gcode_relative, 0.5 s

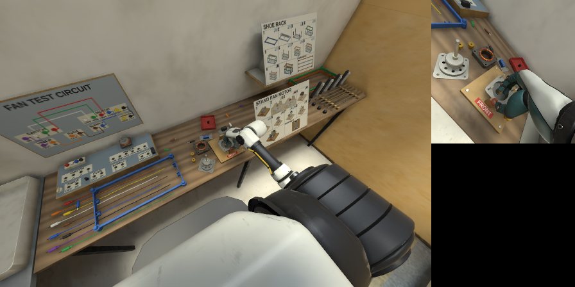R 413 -335 887, -1 0 -100, 95 30 -1, 26, tips 15 26 124, 24 67 125, 6 67 125, -10 40 66, -21 39 60. Base. Head -29 55. Camera 53 -37 1553, 50 -28 -82, -49 -87 0

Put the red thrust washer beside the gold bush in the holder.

G91 G1 X-10.7 Y-0.4 Z-0.2 A0.0 B0.0 C0.0 S25.7
